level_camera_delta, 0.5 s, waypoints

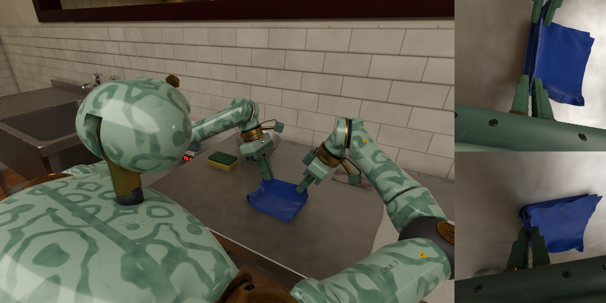R 208 436 627, -37 90 23, -56 -1 -83, 7. L 120 430 684, 36 89 -27, -57 -2 -82, 6. Camera 1384, -1 45 89, 100 1 0

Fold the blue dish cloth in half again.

R525529534501500499501 L525533536500499500501
